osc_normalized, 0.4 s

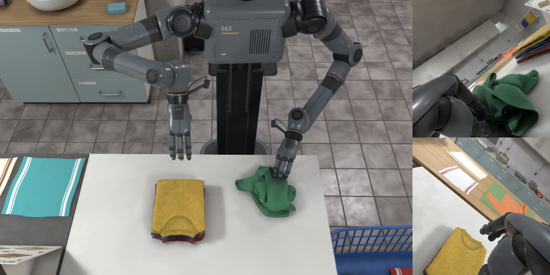R 476 -203 283, 0 0 -100, 100 0 0, 96, tips 17 -13 122, 29 106 123, 6 107 125, -18 107 121. L 443 121 30, 52 -19 -83, -78 29 -56, 0, tips 16 -37 125, 24 -53 126, 6 -53 125, -13 -48 121. Base. Camera 1223 -101 1284, -60 -3 -80, -1 100 -3

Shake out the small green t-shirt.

[0.000, 0.000, 0.000, 0.000, 0.000, 0.000, -1.00, 0.000, 0.000, 0.000, 0.000, 0.000, 0.000, 0.000, 0.000, 0.000, 0.000, 0.000, 0.000, -0.020, 0.005, -0.013, 0.000, 0.000, 0.000, 1.00, 0.000, 0.000, 0.000, 0.000, 0.000, 0.000, 0.000, 0.000, 0.000, 0.000, 0.000, 0.000, 0.000, 0.000, 0.000]
